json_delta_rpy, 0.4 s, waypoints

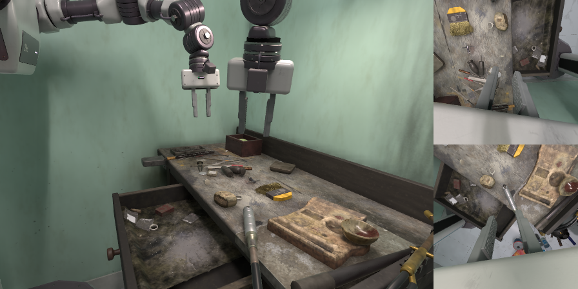R 548 -424 985, 10 18 -98, 74 -67 -5, 38. L 554 -151 980, -1 -19 -98, -95 30 -5, 28. Camera 272 -798 1076, 45 86 -25, 89 -45 3

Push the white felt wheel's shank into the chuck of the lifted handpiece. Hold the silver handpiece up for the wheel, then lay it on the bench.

{"right": {"position": {"x": 12.5, "y": 7.7, "z": -17.1}, "rotation": {"roll": 0.7, "pitch": -3.9, "yaw": 11.1}}, "left": {"position": {"x": 17.8, "y": -12.3, "z": -25.1}, "rotation": {"roll": -2.4, "pitch": 3.4, "yaw": 17.4}}}
